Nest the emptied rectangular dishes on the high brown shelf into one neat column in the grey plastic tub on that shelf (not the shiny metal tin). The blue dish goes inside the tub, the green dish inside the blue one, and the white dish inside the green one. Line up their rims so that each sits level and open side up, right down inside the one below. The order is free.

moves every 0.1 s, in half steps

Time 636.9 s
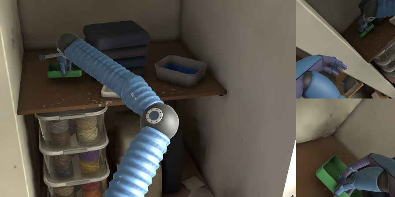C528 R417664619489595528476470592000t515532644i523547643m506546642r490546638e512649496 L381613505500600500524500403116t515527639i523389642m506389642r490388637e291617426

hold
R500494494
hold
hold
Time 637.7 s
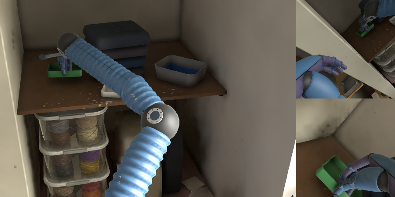C528 R418663618489595528476470592000t515532644i523547643m506546642r490546638e513649495 L381613505500600500524500403116t515527639i523389642m506389642r490388637e292617426

hold
hold
R501494474500502500500e508504497
R503492452500504500500e521498482
R506488423501506498500e533492465
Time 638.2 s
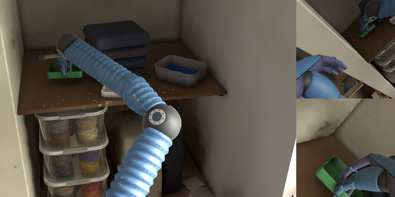C528 R418663614489595528477470593000t515532644i523547643m506546642r490546638e515649493 L381613505500600500524500403116t515527639i523389642m506389642r490388637e292617426

R511484406501508498500
R517484393500512500500
R526486392500512500500
R552486410500512500500
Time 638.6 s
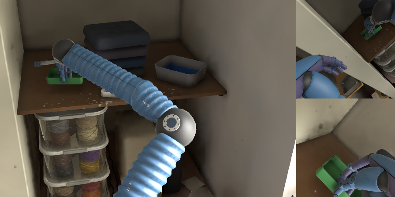C528 R422661594491595530484469594000t515532644i523547643m506546642r490546638e525646481 L381613505500600500524500403116t515527639i523389642m506389642r490388637e292617426

R584486438498514499500e565522453
R604486461498514499500
R610486472498512499500
R612484476498512499500
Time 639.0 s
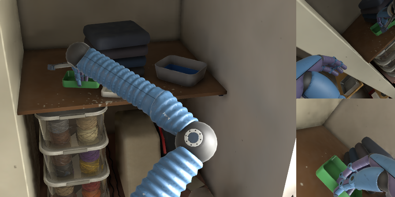C528 R442659584494595531493469595000t515532644i523547643m506546642r490546638e539651471 L382613505500600500524500403116t515527639i523389642m506389642r490388637e292617426

R610482477498514499500
R608480483500514500500e551540473
R609478494501514498500e545542479
R608476510501514498500e533534487
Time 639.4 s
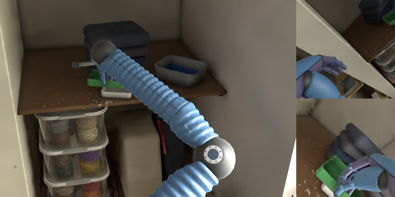C528 R466656582497595531502469595000t515532644i523547643m506546642r490546638e550659464 L381613505500600500524500403116t515527639i523389642m506389642r490388637e291617426

R608474523500514497500e524524491
R604472530498514499500e517518496
R606472531500514500500
R604470530501514498500
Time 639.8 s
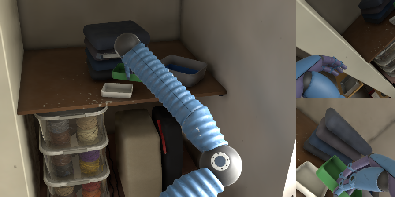C528 R489651588500595531512469595000t515532644i523547643m506546642r490546638e554663462 L382613505500600500524500403116t515527639i523389642m506389642r490388637e291617426

R605468529501516498500
R604468530501516498500
R602472536501516498500
R589484554503516497500e487500523
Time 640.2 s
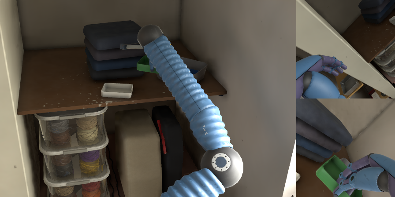C528 R512646596504595531522469593000t515532644i523547643m506546642r490546638e554663462 L382613505500600500524500403116t515527639i523389642m506389642r490388637e291617426

R574496573503518497500e476496540
R560508590501518498500
R547512598501516498500
R539514592503516497500
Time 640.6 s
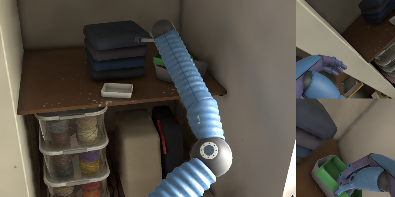C528 R526647614507595530533469589000t515532644i523547643m506546642r490546638e547660471 L382613505500600500524500403116t515527639i523389642m506389642r490388637e291617426

R534514583504514498500
R525510562504510498500
R517506544501508498500
R507500522
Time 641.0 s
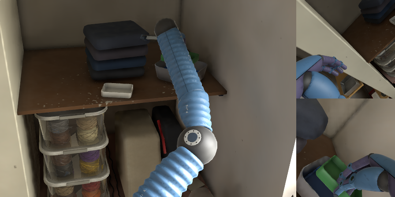C528 R533651628511595530539469586000t515532644i523547643m506546642r490546638e538659481 L381613505500600500524500403116t515527639i523389642m506389642r490388637e291617426

hold
hold
R497494495503500500500
hold
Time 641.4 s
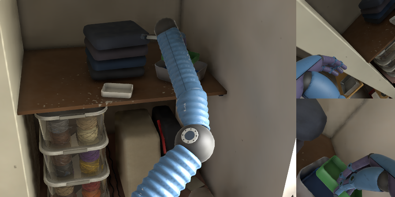C528 R533651629511595530540468586000t515532644i523547643m506546642r490546638e538658482 L381613505500600500524500403116t515527639i523389642m506389642r490388637e291617426

Rt503519498i498490495m500495497r500497498
R498506499496500502500
R497522500489500506500
R499534502486500509500
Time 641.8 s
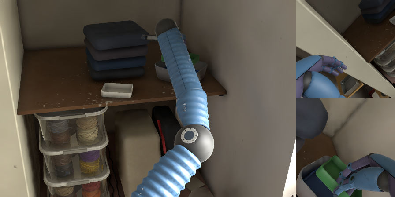C528 R533653630509596527541472587000t516532644i524547643m506546642r490545637e537659483 L381613505500600500524500403116t515527639i523389642m506389642r490388637e291617426

R499538502485500511500
R502534501486500509500
R502524501
R503516503
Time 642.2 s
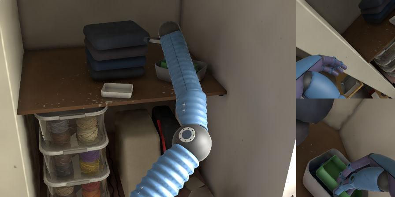C528 R533661631503598519542482589000t516532644i524547643m507546642r490545637e536661486 L382613505500600500524500403116t515527639i523389642m506389642r490388637e291617426

R505510507
R505510507
R500510503
R498510499
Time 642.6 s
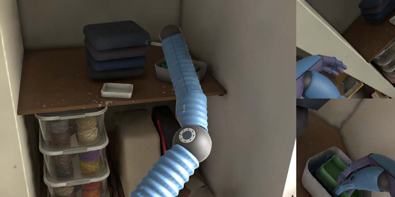C528 R534664632503598519542482589000t516532644i524547643m507546642r490545637e537662487 L381613505500600500524500403116t515527639i523389642m506389642r490388637e291617426

R498510496
R498506493
R497500495
hold
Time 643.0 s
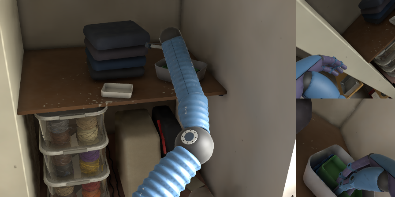C528 R534667632503598519542482589000t516532644i524547643m507546642r490545637e538663486 L382613505500600500524500403116t515527639i523389642m506389642r490388637e291617426

hold
hold
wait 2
R497496497
hold
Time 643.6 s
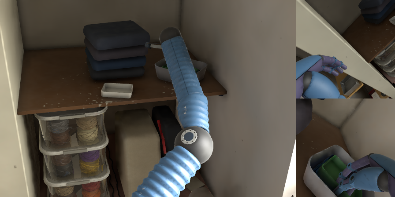C528 R534667632503598519542482589000t516532644i524547643m507546642r490545637e538663487 L381613505500600500524500403116t515527639i523389642m506389642r490388637e291617426

R495496496
hold
hold
Rt501520498r500498499
Rt501515499i497493497m499497498r500499499
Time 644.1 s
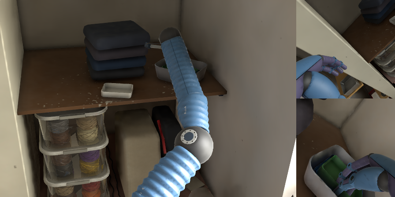C528 R534667632503598519542482589000t516532644i524547643m507546642r490546637e538663487 L381613505500600500524500403116t515527639i523389642m506389642r490388637e291617426

R497494497t500505500i499498499m500499499r500499500
R497492497t500499500i501500500m501500500r501500500
R497490497i501500500m501500500r500501500
R498490496t500499500i500501500m500501500
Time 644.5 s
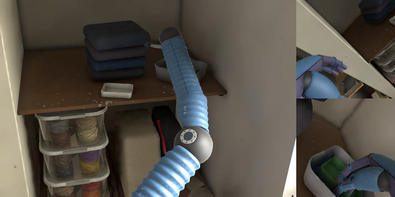C528 R534666633503598519542482589003t516530644i525548643m507547642r490546638e537663487 L381613505500600500524500403116t515527639i523389642m506389642r490388637e291617426

R497490495r500502500
R497486495t500497500i500503499m499503499r500503500
R498476496t500494501i500507499m500507500r500507500
R500464497t499495500i499507499m500507500r500508500
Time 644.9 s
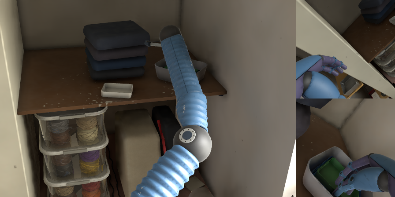C528 R534664632503598519542482589009t516527644i525552642m506551641r490550637e536662487 L382613505500600500524500403116t515527639i523389642m506389642r490388637e291617426

R498448496t499498500m500505501
R495436496t499501499i499501500r500503500
R491438492t500502500
R494452489t500502500
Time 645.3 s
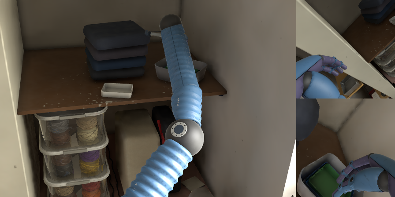C528 R533653632503598518542482589014t515526644i523557642m506556642r490556638e530658490 L381613505500600500524500403116t515527639i523389642m506389642r490388637e291617426

R495470490
hold
hold
hold
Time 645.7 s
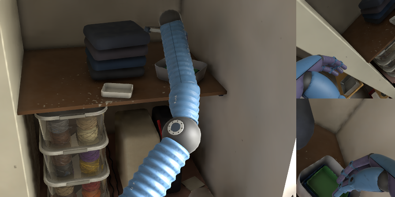C528 R533650632503598519542482589014t515527644i523556642m506556642r490556638e529657490 L381613505500600500524500403116t515527639i523389642m506389642r490388637e291617426

hold
R480498483500496500500t500496500i500503500m500504500r500504500
R464500466501492498500t500493500i500507500m500508500r500508500
R447504448503488497500t500492500i500508500m500508500r500508500
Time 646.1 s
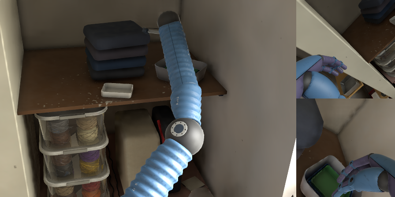C528 R530651629503598519539481590020t515524644i523559642m506559642r490560637e532657487 L381613505500600500524500403116t515527639i523389642m506389642r490388637e291617426

R435506438503484497500
R423510430503482497500
R416512429503480497500
R409512431503478497500e543524466
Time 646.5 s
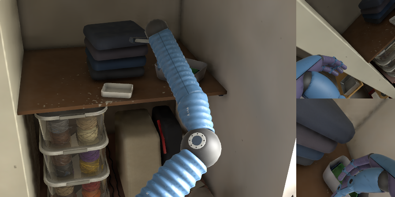C528 R515654616504597522527478594031t515519644i523565642m506564642r490565638e542659476 L382613505500600500524500403116t515527639i523389642m506389642r490388637e291617426

R406510434503478500500e537524474
R405510435503478500500e530520478
R406510434504480498500e526516480
R407514437504480498500e522516484
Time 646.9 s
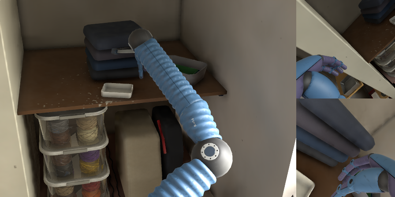C528 R496657603502597525513475596031t515519644i523565642m506564642r490565638e549663470 L381613505500600500524500403116t515527639i523389642m506389642r490388637e291617426

R405518441504478498500e516514490
R410524451501478498500e511514496
R421526460501482498500
R437524471503486500500
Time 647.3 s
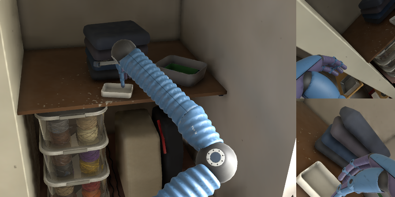C528 R479662593500596528499472596031t515519644i523565642m506564642r490565638e552665468 L381613505500600500524500403116t515527639i523389642m506389642r490388637e291617426

R455516479502490501500
R475506486
R488498492500498500500
hold
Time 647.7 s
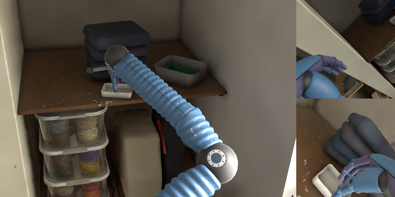C528 R473665591499596529494471596031t515519644i523565642m506564642r490565638e552665468 L381613505500600500524500403116t515527639i523389642m506389642r490388637e291617426

hold
hold
R500506497t500504500i500497500m500496500r500496500
R500518497t500505500i500495500m500495500r500495500
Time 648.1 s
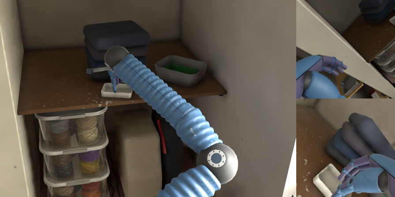C528 R473666591499596529494471596027t515521644i523563642m506562642r490563638e552665468 L381613505500600500524500403116t515527639i523389642m506389642r490388637e291617426

R498528499t500505500m500495500r500495500
R498530499t500505500i500495500m500495500r500495500
R498526496t500505500i500495500m500495500r500495500
R498518496502500501500t500505500i500495500m500495500r500495500
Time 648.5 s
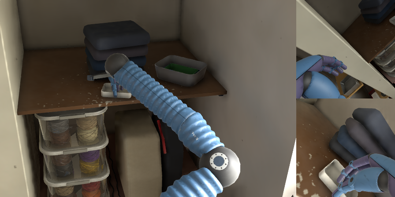C528 R473673591499596529494471596014t515527644i523557642m506556642r490557638e554668468 L382613505500600500524500403116t515527639i523389642m506389642r490388637e291617426

R498508496t500504500i500495500m500494500r500495500
Rt500504500i500495500m500494500r500495500
Rt500504499i500495500m500494500r500495500
R495494496i500495500m500494500r500495500
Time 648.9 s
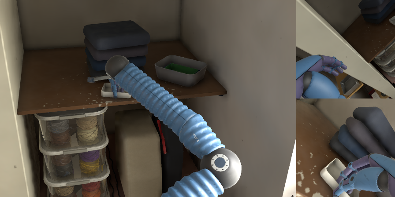C528 R473674591498596529494470595003t515531644i524551642m506549643r490550638e555669467 L381613505500600500524500403116t515527639i523389642m506389642r490388637e291617426

Rt500504499i500495500r500495500
Rt500503500i499498499m500499499r500494500
R498496496t500509500i498496498m499498498
Rt501516499i498493496m499496497
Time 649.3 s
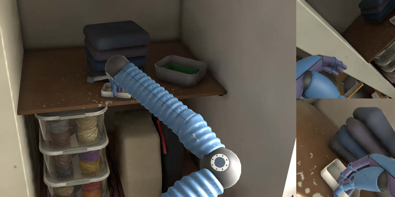C528 R473674591498596529494471595001t515532644i523550642m506547642r490545638e555669467 L381613505500600500524500403116t515527639i523389642m506389642r490388637e291617426

Rt501518498i498491496r500497499
Rm500495497r500497498
hold
R500484497m500495498
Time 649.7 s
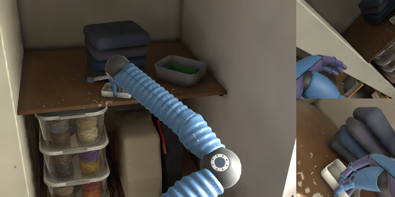C528 R473674591498596529494471595000t515533644i523550642m506547642r489545638e555669467 L381613505500600500524500403116t515527639i523389642m506389642r490388637e291617426

R504466498
R523448499500504500500e496494502
R548440503500512500500
R574442507500516500500
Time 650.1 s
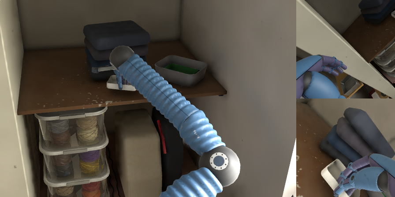C528 R480664592499596529499471596000t515533644i523550642m506547642r489545638e554667467 L381613505500600500524500403116t515527639i523389642m506389642r490388637e291617426

R591444511500516500500
R599450518500516500500
R599450523501516498500
R597450529501518498500e493496508
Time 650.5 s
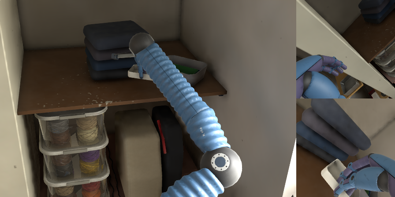C528 R501654597502596529510471595000t515533644i523550642m506547642r489545638e554666465 L382613505500600500524500403116t515527639i523389642m506389642r490388637e291617426

R596450531501518498500
R589460541500516497500
R583474557501516498500
R572492576501516498500
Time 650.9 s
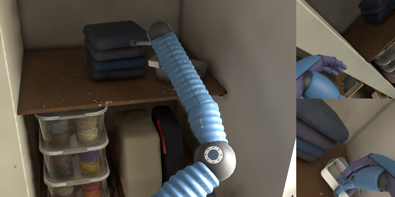C528 R520648608505596528521472593000t515533644i523550642m506547642r489545638e550663468 L381613505500600500524500403116t515527639i523389642m506389642r490388637e291617426

R561508588501516498500
R549516593503514497500
R544518586503514497500
R534514570501512498500
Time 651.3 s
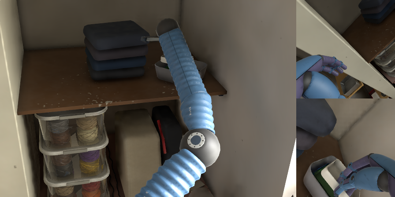C528 R531652626509596527531472591000t515533644i523550642m506547642r489545638e541660479 L381613506500600500524500403116t515527639i523389642m506389642r490388637e291617426

R525506551501508498500
R513502530
R505498510504502498500
hold
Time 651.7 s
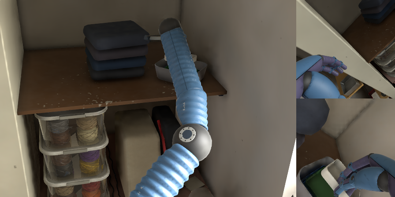C528 R534653633510596527533471590000t515533644i523550642m506547642r489545638e536660485 L381613505500600500524500403116t515527639i523389642m506389642r490388637e291617426

hold
R497496497
hold
Rt500516499m500496498
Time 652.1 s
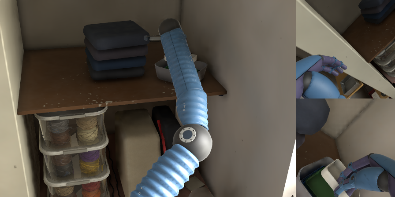C528 R534653633510596528533470590000t515533644i523550642m506547642r489545638e536660485 L381613505500600500524500403116t515527639i523389642m506389642r490388637e291617426

R497496497
hold
hold
R501504498488500508500
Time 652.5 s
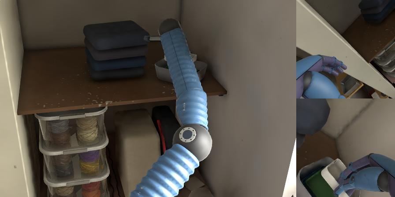C528 R534653633509596527533471590000t515533644i523550642m506547642r489545638e536660485 L381613505500600500524500403116t515527639i523389642m506389642r490388637e291617426

R505516504477500514500
R503522508471498517500
R502522507474498517500
R499520502482498511500
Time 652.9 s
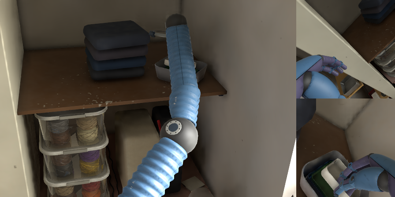C528 R535659634497600509534493594000t515533644i523550642m506547642r489545638e527661495 L381613506500600500524500403116t515527639i523389642m506389642r490388637e291617426

R500518494
R499514492
R499514492
R498516496
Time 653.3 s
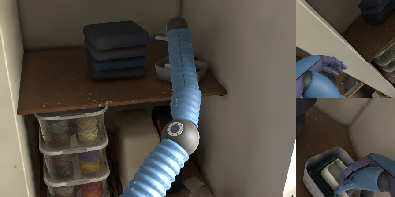C528 R535663633497600507534495594000t515533644i523550642m506547642r489545638e528662495 L382613505500600500524500403116t515527639i523389642m506389642r490388637e291617425

R497516497
R496510499
hold
hold
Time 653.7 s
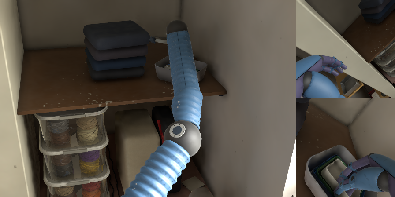C528 R535666634497600507534495594000t515533644i523550642m506547642r489545638e530663494 L381613505500600500524500403116t515527639i523389642m506389642r490388637e291617426

hold
hold
hold
hold
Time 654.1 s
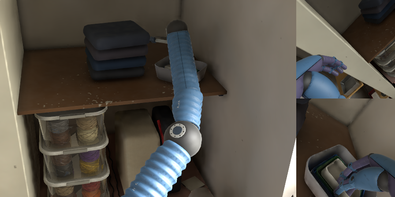C528 R535666633497600507534495594000t515533644i523550642m506547642r489545638e530663494 L381613505500600500524500403116t515527639i523389642m506389642r490388637e291617426

R498494496
hold
hold
hold
Rt500512499i499493497m500497499r500499499
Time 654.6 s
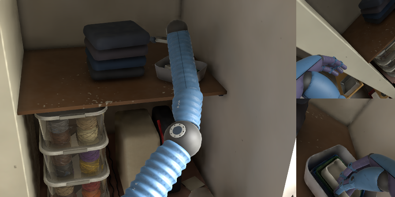C528 R535665633497600507534495594000t515533644i523550642m506547642r489545638e530663494 L381613505500600500524500403116t515527639i523389642m506389642r490388637e291617426

R497492495t500504500i500498499m500499500r500499500
Rt500499500i500501500m500501500r500501500
R498490496
R498488496i499501500m500501499
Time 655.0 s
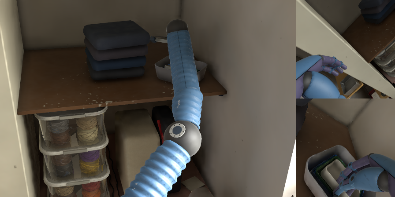C528 R535665633497600507534495594003t515532644i523551643m506548643r489546638e530663494 L381613505500600500524500403116t515527639i523389642m506389642r490388637e291617426

R497486495t500499500m500501499r500501500
R495478496t500497501i500503500m500503500r500503500
R497464497t500494500i500505499m500507500r500507500
R497446497m500507500r500509500
